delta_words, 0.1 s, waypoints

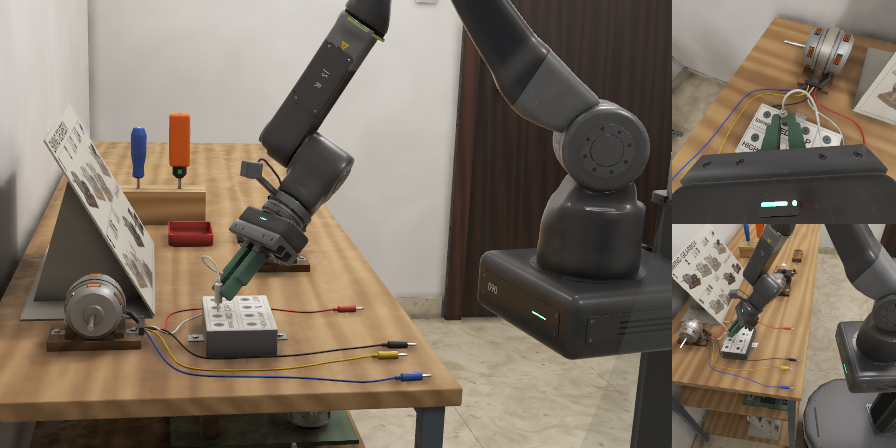R -136 406 1299, -57 70 -43, -61 0 79, 10. Camera 484, 1 23 97, 100 -4 0

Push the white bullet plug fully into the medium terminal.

R left 1 down 6 close 9
